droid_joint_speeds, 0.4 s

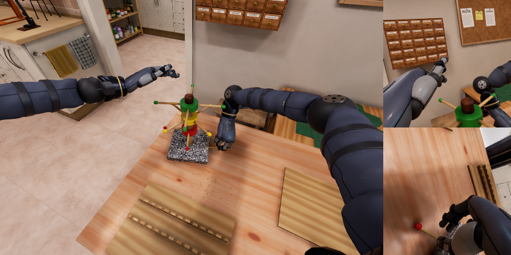R joints 80 32 -105 60 -61 86 20, 551 -214 60, 18 28 -94, -98 6 -17, 13, tips 15 32 125, 24 61 125, 6 61 125, -10 40 66, -22 40 58. L joints 102 35 -117 89 -144 -21 -90, 603 -16 322, -2 -76 -65, -63 51 -58, 0, tips 56 -104 75, 21 -106 124, 4 -106 126, -12 -107 122, -32 -102 104. Torso joints 672. Base. Head -10 47. Camera 129 -13 643, 67 -11 -73, -17 -99 0

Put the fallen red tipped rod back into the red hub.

[-0.08, -0.14, -0.01, -0.23, 0.00, 0.06, -0.11, 0.87, 0.000, 0.000, 0.000, 0.000, 0.000, 0.000, 0.000, 0.000, 0.000, 0.000, 0.000, 0.000, 0.000, 0.000, 0.000, 0.00, 0.00, 0.00, 0.00, 0.00, 0.00, 0.00, 1.00, 0.000, 0.000, 0.000, 0.000, 0.000, 0.000, 0.000, 0.000, 0.000, 0.000, 0.000, 0.000, 0.000, 0.000, 0.000, 0.000, 0.000, 0.000, 0.000, 0.00, 0.00]
